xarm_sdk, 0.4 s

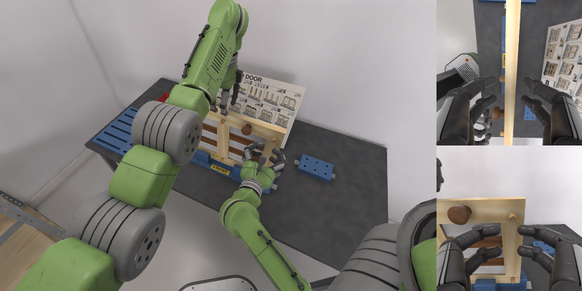R 473 -228 1006, 82 -56 -14, -57 -82 0, 24, tips 19 -20 131, 18 20 130, -18 20 130, -18 -20 130. L 618 -110 1087, 0 1 -100, 82 -57 0, 41, tips 18 29 147, 18 -28 147, -18 -29 146, -18 28 147. Base. Head -9 52. Camera 108 -13 1531, 61 -9 -78, -15 -99 0
right.set_servo_cartesian([472.7, -227.8, 1006.4, 179.6, -81.9, -34.2])
right.set_gripper_position(161)
right.move_thumb(18.8, -19.9, 130.7)
right.move_index(18.4, 20.0, 130.5)
right.move_middle(-18.4, 20.0, 130.4)
right.move_ring(-18.4, -19.7, 130.4)
left.set_servo_cartesian([618.3, -109.8, 1087.3, -179.9, -0.6, 55.5])
left.set_gripper_position(277)
left.move_thumb(18.0, 28.6, 146.7)
left.move_index(18.4, -28.4, 146.6)
left.move_middle(-18.4, -28.8, 146.4)
left.move_ring(-18.4, 28.5, 146.5)
base.move(0.0, 0.0, 0.0)
head.move(-8.6, 51.6)

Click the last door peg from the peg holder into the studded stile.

right.set_servo_cartesian([426.0, -181.3, 1006.8, 179.5, -81.8, -34.2])
right.set_gripper_position(162)
right.move_thumb(18.8, -20.7, 130.7)
right.move_index(18.4, 20.7, 130.6)
right.move_middle(-18.4, 19.9, 130.2)
right.move_ring(-18.4, -19.8, 130.3)
left.set_servo_cartesian([627.5, -53.4, 1116.9, -179.9, -10.4, 55.4])
left.set_gripper_position(282)
left.move_thumb(18.0, 28.8, 146.8)
left.move_index(18.4, -28.1, 146.4)
left.move_middle(-18.4, -28.7, 146.2)
left.move_ring(-18.4, 28.6, 146.5)
